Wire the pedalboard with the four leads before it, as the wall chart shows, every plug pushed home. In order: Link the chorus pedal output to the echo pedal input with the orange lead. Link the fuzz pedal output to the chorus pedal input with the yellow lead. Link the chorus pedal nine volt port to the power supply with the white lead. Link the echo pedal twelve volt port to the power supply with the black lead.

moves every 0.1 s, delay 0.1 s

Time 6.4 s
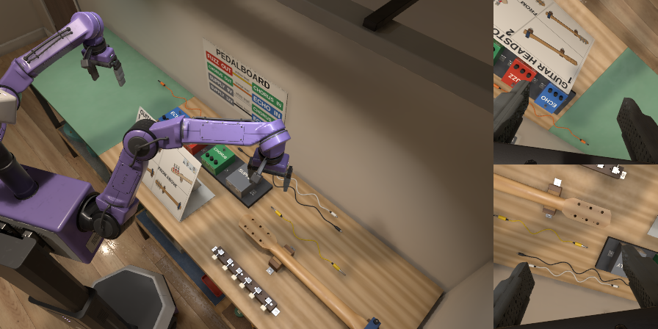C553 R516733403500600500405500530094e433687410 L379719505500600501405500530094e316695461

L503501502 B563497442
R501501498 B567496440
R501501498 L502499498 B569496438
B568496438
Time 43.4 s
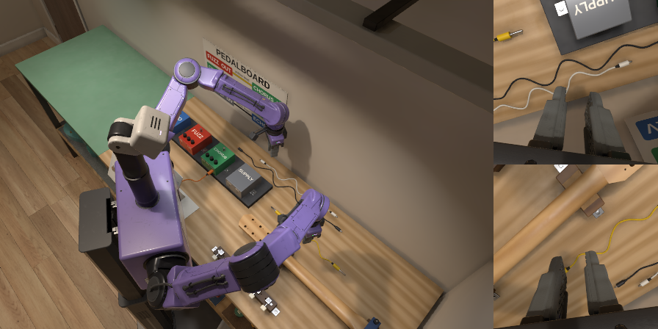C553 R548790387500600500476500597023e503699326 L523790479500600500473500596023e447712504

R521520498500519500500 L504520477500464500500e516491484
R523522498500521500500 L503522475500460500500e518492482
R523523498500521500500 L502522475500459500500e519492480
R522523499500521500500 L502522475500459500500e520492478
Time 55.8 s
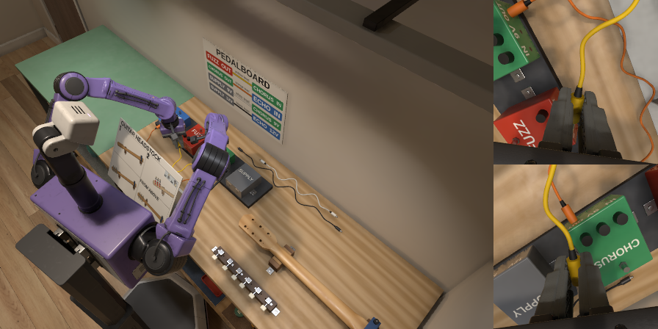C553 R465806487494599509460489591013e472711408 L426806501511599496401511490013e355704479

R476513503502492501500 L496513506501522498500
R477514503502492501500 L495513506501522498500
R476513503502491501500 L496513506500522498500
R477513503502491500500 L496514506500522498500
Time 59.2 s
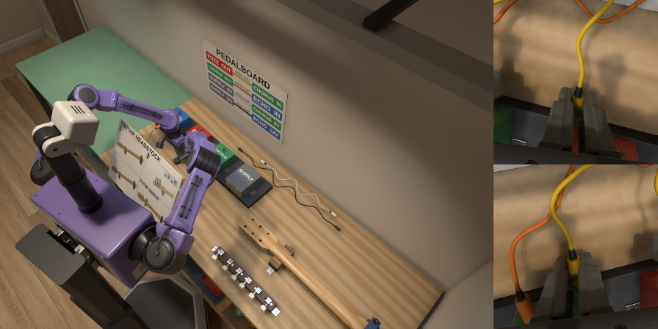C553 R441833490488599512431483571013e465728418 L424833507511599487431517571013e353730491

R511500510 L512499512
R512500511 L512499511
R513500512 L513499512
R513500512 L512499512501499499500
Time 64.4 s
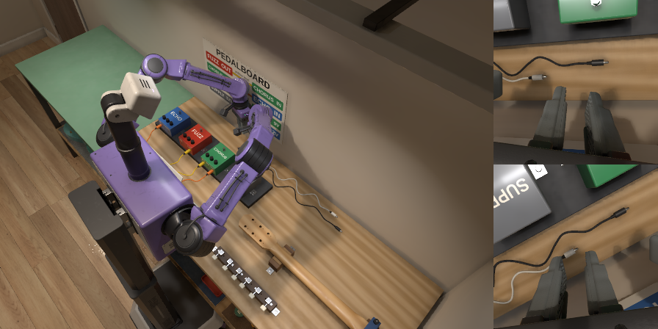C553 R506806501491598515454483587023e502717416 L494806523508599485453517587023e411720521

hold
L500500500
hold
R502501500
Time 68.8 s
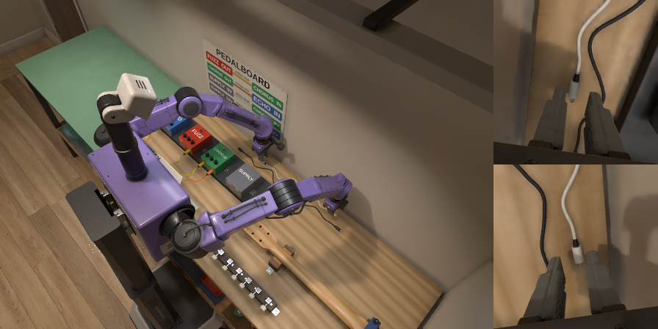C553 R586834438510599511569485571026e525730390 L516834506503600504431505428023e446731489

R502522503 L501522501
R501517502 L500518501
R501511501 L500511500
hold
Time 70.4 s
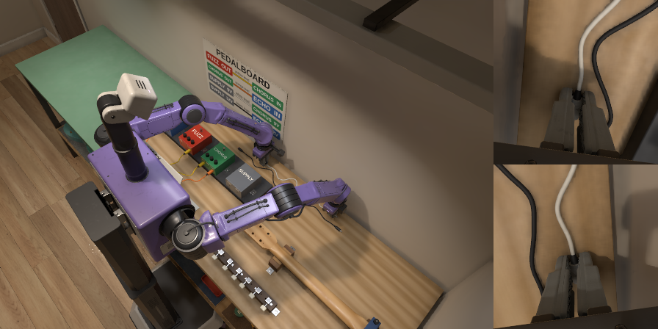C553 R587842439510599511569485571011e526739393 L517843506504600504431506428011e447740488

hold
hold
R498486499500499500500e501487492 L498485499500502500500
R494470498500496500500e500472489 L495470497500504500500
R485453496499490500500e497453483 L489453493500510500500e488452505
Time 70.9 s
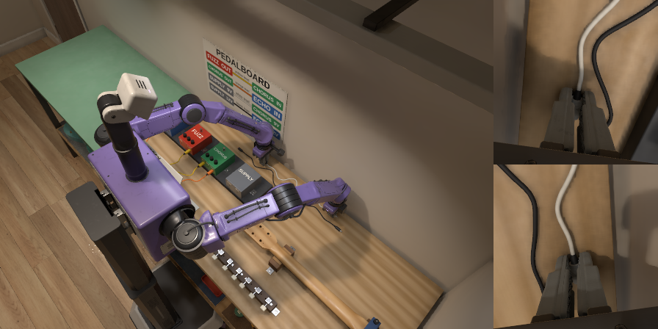C553 R587840439510599511568485571011e526738392 L517840506504600504430506429011e447739488

R475446491498484500500 L480446487500516501500e482445506
R468442491498481500500 L475442485500520501500
R464443491497479500500 L472442484499522502500
R461445492497479501500 L471444484499522502500
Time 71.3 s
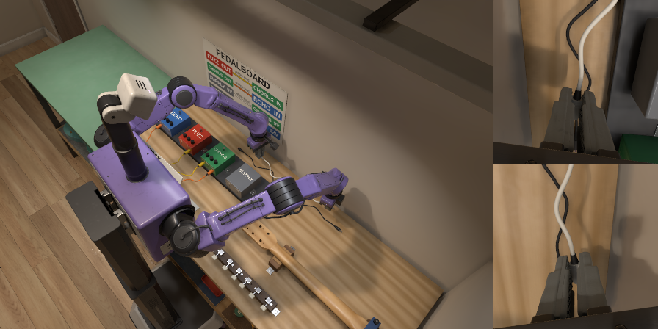C553 R578821437509599512554485583011e524720385 L510822502505600504418507444011e442720490

R458448494497478501500 L469447485499522502500
R454451497497479501500 L467451485500522502500
R449455500497478501500 L465455486500523502500e462463506
R444461503497479501500e476468481 L462461487500523502500e461469508
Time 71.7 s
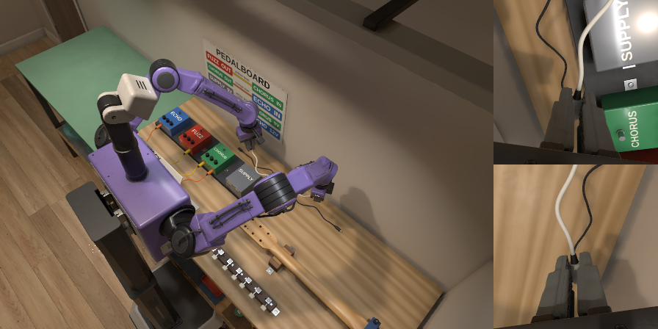C553 R563803435507599511530488595011e516703376 L500803496505600503405505468011e430702490

R441467506497478501500e477473484 L461468489500522502500e460474510
R438477509496478501500e478478490 L459477490500522502500
R436485512497478501500e480482497 L459484491499522502500
R435495513497479501500e483486503 L459494492499522502500
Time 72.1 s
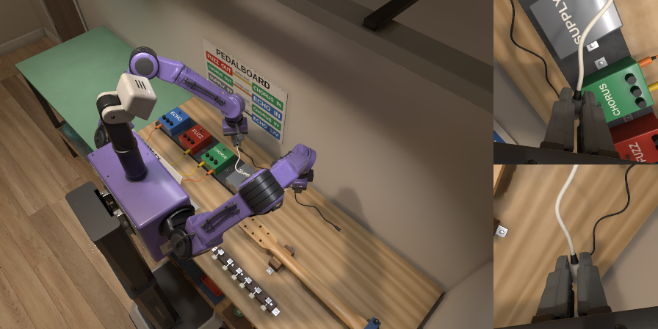C553 R542792437504600508504491600011e508692371 L486792492504600502400504495011e415691493

R434503515497479501500e486490509 L460502493499522502500
R435512516497479500500e489494517 L460512494500523502500
R437518517497478500500 L461518495500523502500
R440525516498478501500 L463525495500522502500
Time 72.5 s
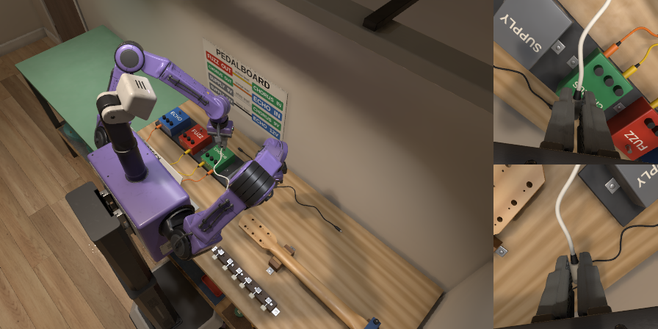C553 R519793442503600506478495597011e502688373 L471793490503600501403502523011e404688497

R442530515498479501500 L465530495500521501500
R444536514498479501500 L466535494500521501500
R446539513498479501500 L467538494500522501500e501510512
R449542511498479501500 L468541494500522501500e507512512
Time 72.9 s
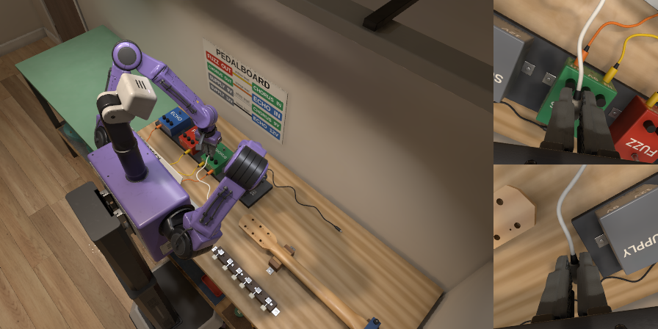C553 R499804448501600503453498588011e498688386 L459804488501600500412501548011e400690501

R453543509498480501500 L470542494500521501500e513513510
R461538507499483500500 L475537494500518501500
R470530505499486500500 L481529495500513501500
R482518503 L489517497500508500500
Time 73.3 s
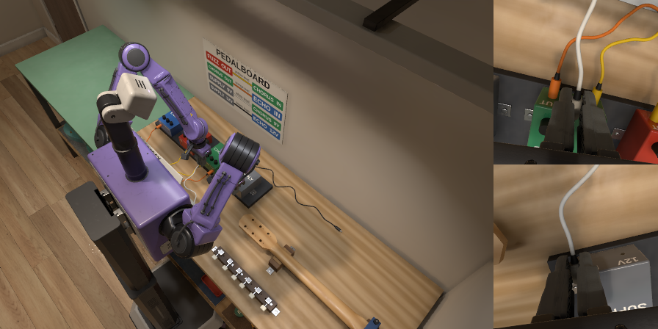C553 R483818451501600500434500575011e494694402 L448819486500600500427500568011e404694505

R492508501500496501500 L495507498
hold
hold
hold
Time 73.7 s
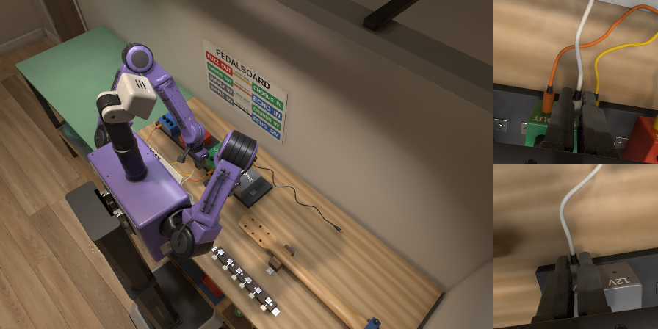C553 R480821451500600500430500571011e493697406 L446822485500600500430500572011e407695505

hold
R502509502500501500500e502506506 L502509502
R504517503e502512512 L504518504
R504524502e501516516 L504525503
R503524502e498514515 L504525502
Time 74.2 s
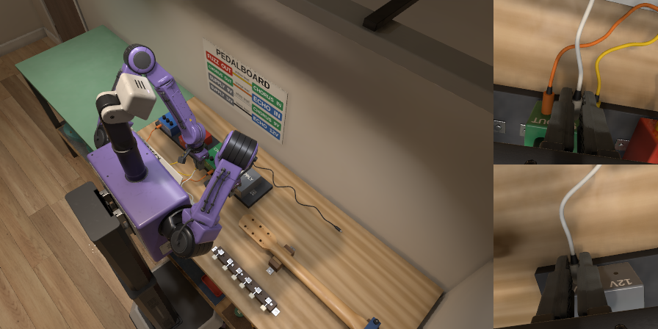C553 R480824452500600500430500572011e493699408 L447824486500600500430500571011e410697505

R502519501e498512512 L502519501
R502511501e500508507 L502512502
R503504503e502505503 L502505503500500500500
R504501504e503504501 L504501504
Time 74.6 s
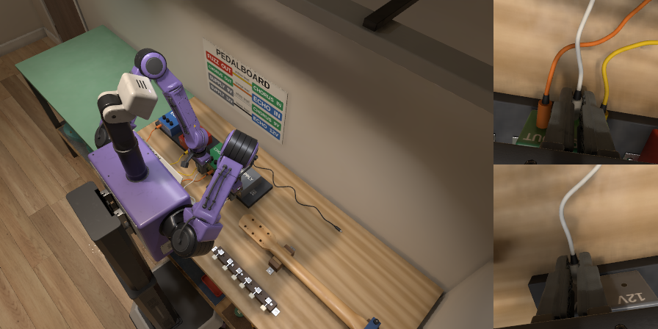C553 R481831453500600500430500572011e493703413 L448832487500600500430500571011e416701504

R505501505e504503500 L506500505
R506500505e504503500 L506500505
R506500506e505504500 L506500506
R508499507e504503499 L507500507
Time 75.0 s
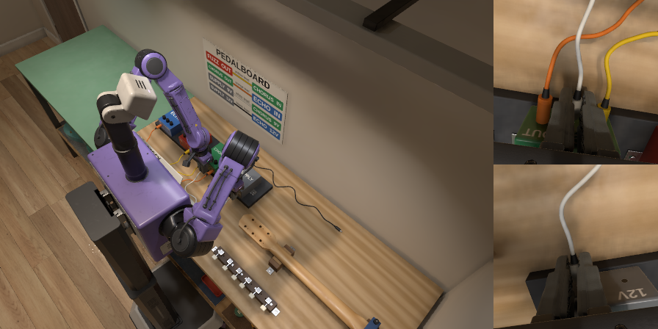C553 R483832454499600500430500572011e494705413 L450832488500600500430500572011e416702506

R509499508e504503499 L508500509
R510499510e503503500 L509500510
Re502501500
R509499508501501498500 L508500508
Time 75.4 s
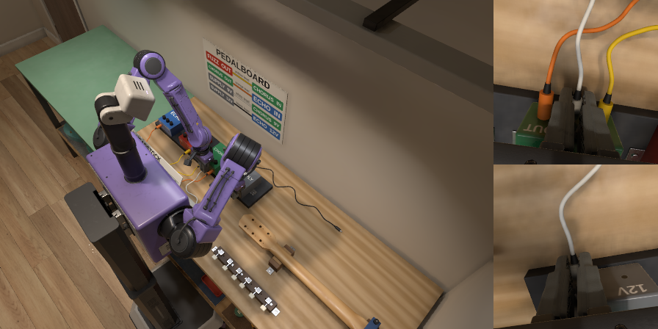C553 R484832455499600499430500571011e497706412 L451832489499600499430500572011e415704508

L505500506
hold
hold
R503499502 L502500503
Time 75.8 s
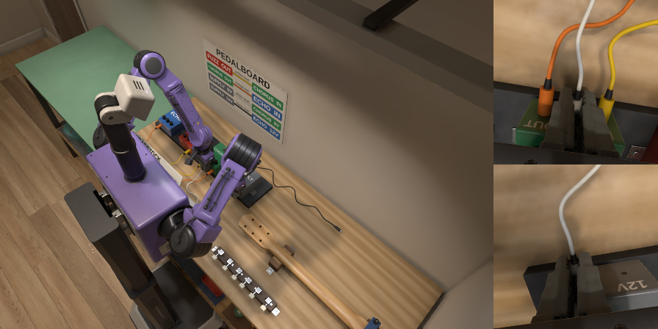C553 R484832456499600499430500572011e497706413 L452832490499600499430500572011e415704508

R500499499 L499500500
R499499499
hold
L499500500
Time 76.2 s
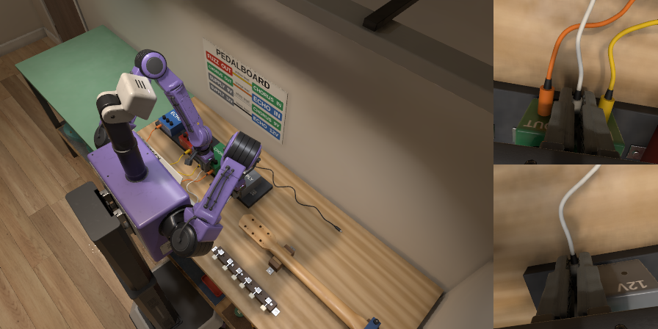C553 R484832456500600500431500572011e495705413 L452832490500600499430500572011e416703507

hold
hold
R501499500 L500500501
R501499501500500500510 L501500502500500500510
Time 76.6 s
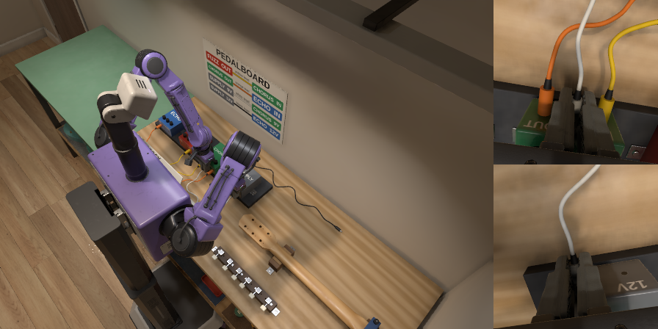C553 R484832456500600500431500572011e495705413 L452832490500600500430500572011e416703507

hold
R501499501
hold
R501498500 L501497500
R500486500 L501485500
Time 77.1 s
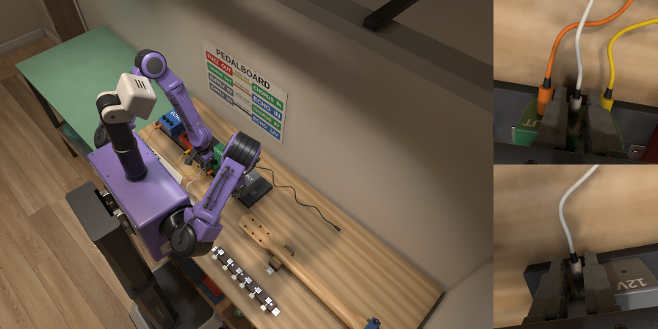C553 R485832456500600500431500572021e495705413 L452832490500600500430500572021e416703507

R501471500 L501470500500499500500e475486503
R505455498500505500500e505475470 L503455502500495500500e463479502
R512449495500510500500e507473463 L505448504500490500500e460478500
R500503500500499500500e499502502 L499500500500500500500
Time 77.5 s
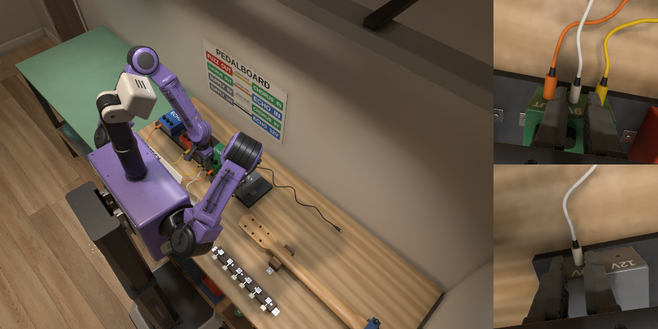C553 R485821455500600500433500574021e496700408 L451825490500600500430500571021e410700508

Re496513518
hold
hold
L499500500
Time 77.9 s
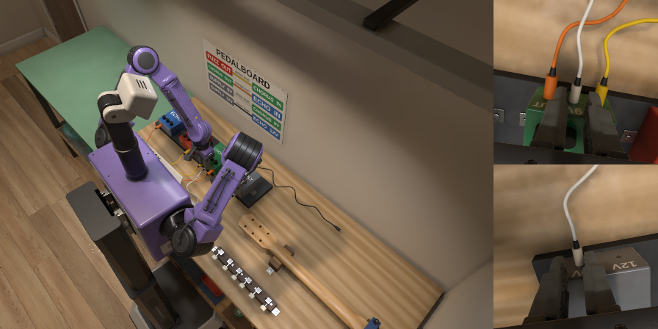C553 R485824456500600499431500572020e496701408 L452825490500600499429501571021e409699508

R499500499 L500499499
R499491498 L500490498
R498479497 L498478498
R504466495500503500500 L499466499500497500500
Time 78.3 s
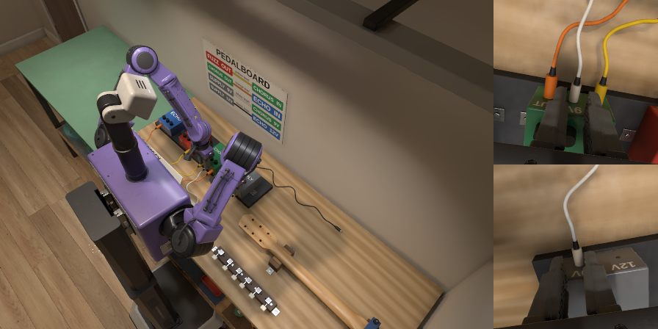C553 R485823455500600500431500572021e496700408 L452823490500600500429500571021e409699507

R511461493500507500500e506480469 L503461502500494500500e470485499
R527467489500513500500e511485467 L510467507500488500500e479490499
R542478486500518500500e514491469 L516478513500482501500e491495498
R553490483500521500500 L521489517500478501500e503499497
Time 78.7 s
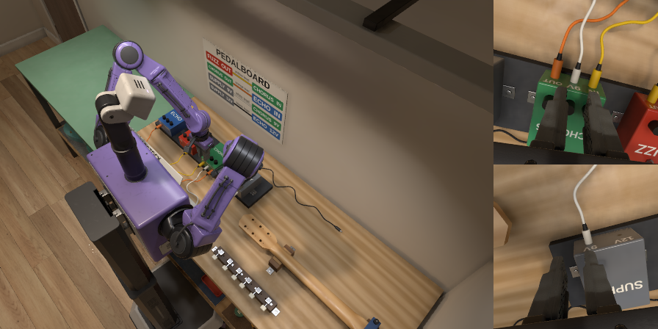C553 R490810452500600500439500579021e497693398 L453811491501600500423501564021e399694507

R557495483500523500500 L522494519500477501500
R556498482500523500500 L521497518500477500500
R555499482500523500500 L520498518500477500500
R554500481500523500500 L520500518500477500500
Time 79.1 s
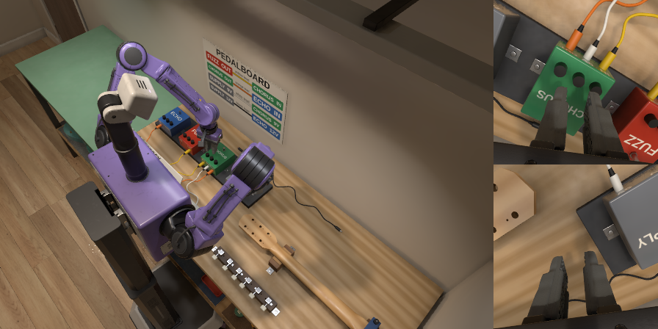C553 R510808446500600500463500593021e502693389 L461808498500600500408500539021e401694506

R555502482499523500500e515508487 L520502518501477500500
R556504482499523500500e516510489 L521503519501478500500
R556505482500523499500e516511490 L521504518500478499500
R556505482500523499500 L521504518500477499500
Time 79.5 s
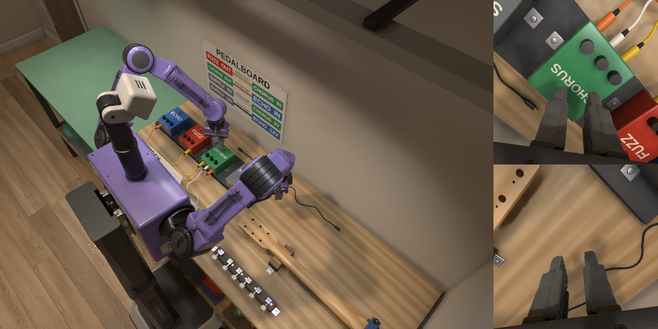C553 R530809440499600500491500600021e508695384 L468809504499600500401499512021e408695504

R555505482500523499500 L520505518500477499500
R555506482500523500500 L520506518501477500500e517511499
R555508482500523499505 L520507518500477500505e517513500
R555509482500523499500 L520508518500477500500e518513499
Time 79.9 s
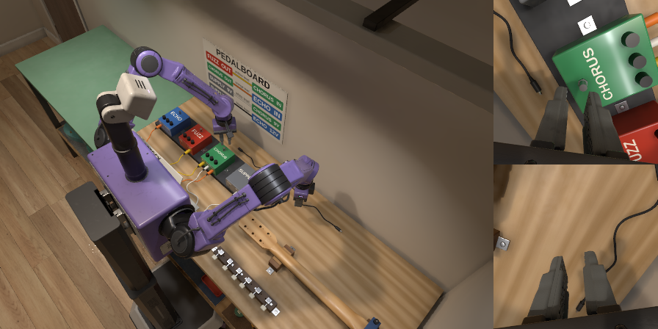C553 R550811433499600500520500598022e514700381 L475811511500600500401500483021e414698503

R555509482500523499500 L520509518500478500500e519513498
R554511482500523500500 L520511518501478500500e519515499
R553512482500522500500 L520512518501478500500
R552515483500522499500 L519515517501477499500
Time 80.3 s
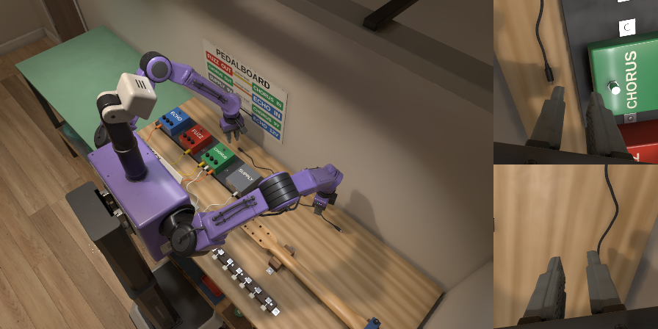C553 R570815427499600500547500588026e520708381 L483815517499600500410499456026e421703503

R550518484500522499500 L518517516500478499500
R541520488501519499500 L515519513500481499500
R529519491501515499500 L511518510500485500500
R516513495500509499500 L506513506501491500500
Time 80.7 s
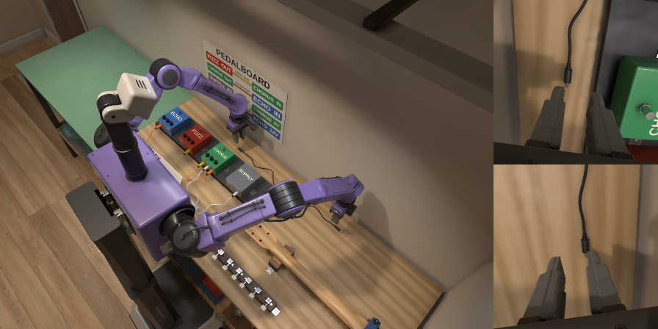C553 R587821421499600500568500574026e525721383 L489821523500600500424500435026e427711503

hold
R501501500500501499500 L500501500
L499500500
hold
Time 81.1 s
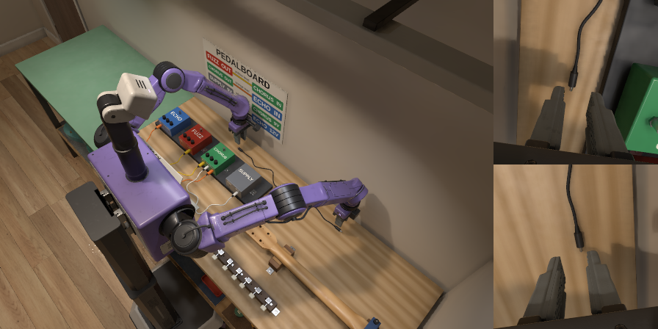C553 R589824420500600500572500569026e527726384 L490823524499600500428500430026e430714502

R500501501
R500509502 L500508500
R500519503 L501519501
R499528504 L501529501
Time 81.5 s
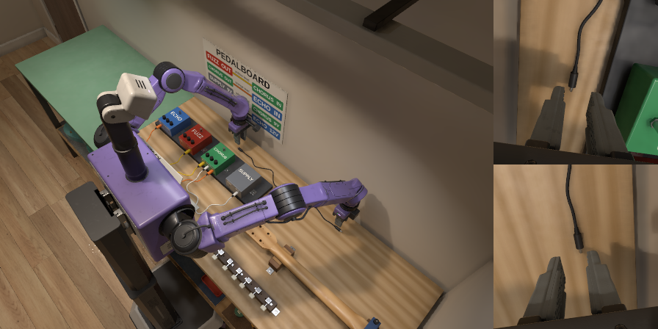C553 R589825421500600500572500569026e527726384 L490825524500600501428500430026e430714503

R500532505 L501534502499500499500
R500532505 L501533501
R500530504500500500500 L500530501
R499524502 L500524500
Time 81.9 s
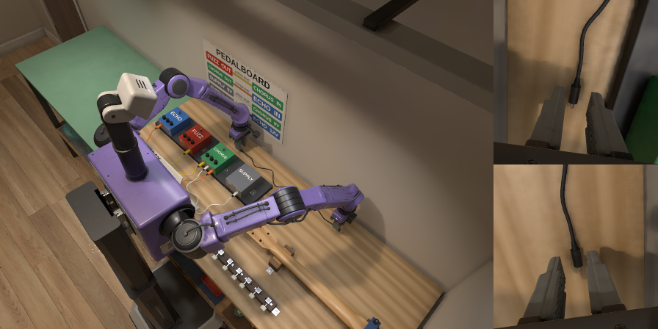C553 R589836422500600500572500569026e528735387 L490836524500600500428500430026e433722504

R499519501 L500519499
R500512500 L501512499e501510503
L500506500
hold
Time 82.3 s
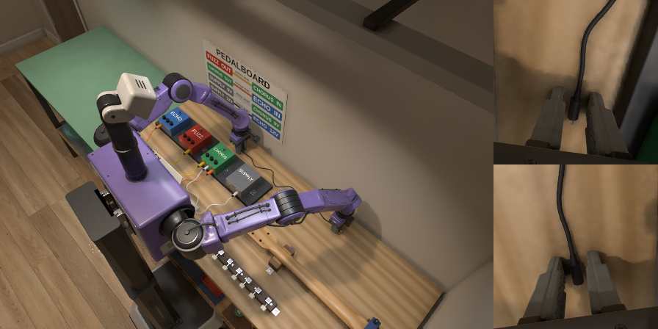C553 R589843423500600500572500570026e528741389 L491843524500600500428500430026e435727504

R499500500500500500474 L499500501500500500474
hold
L500500500
hold
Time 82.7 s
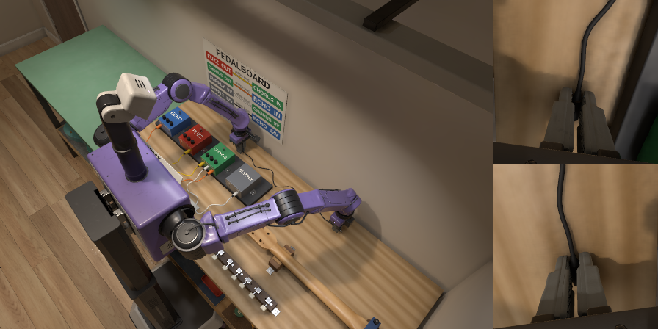C553 R589843423500600500572500570011e528742389 L490843524500600500428500430011e435728505

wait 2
R500481500 L500482500
R500462500e500470491 L500463500
R501444500 L500444500
R499439499 L499439499
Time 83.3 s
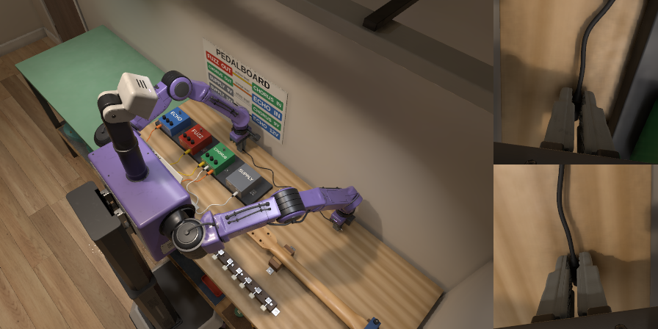C553 R589838423500600500572500570011e528737387 L491838524500600500428500431011e434724505

R499436499 L499436499
R499436500 L500436500e480465494
R500436500 L501436500e479468494
R500437500 L500437500e479471493
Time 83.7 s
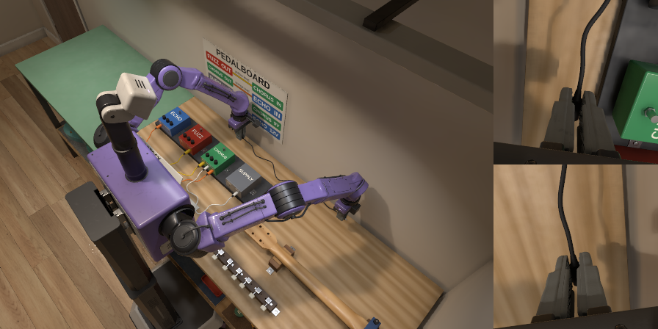C553 R589816423501600501572499570011e525722383 L490815524501600500428501430011e427709502

R500440500 L500441500e482475492
R499448500 L500449499e485480493
R500467500 L500467499
R500485500
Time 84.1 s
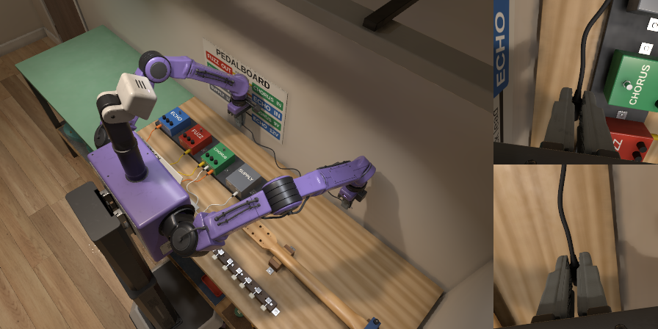C553 R589794423500600501572499570011e522712380 L490794524501600500428500431011e420700499

hold
L501500501
hold
hold
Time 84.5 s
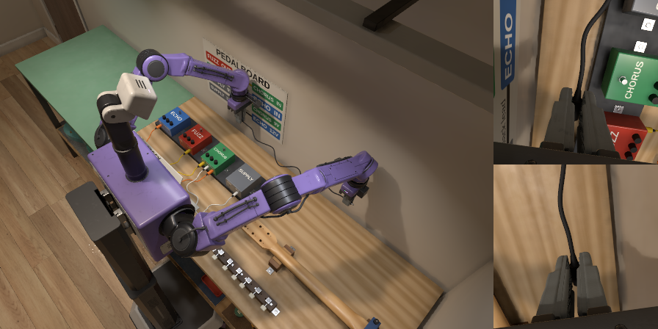C553 R589791423500600500572500570011e521710380 L491791524500600500428500430011e419698499

hold
B498500503
B489500514
B476499532
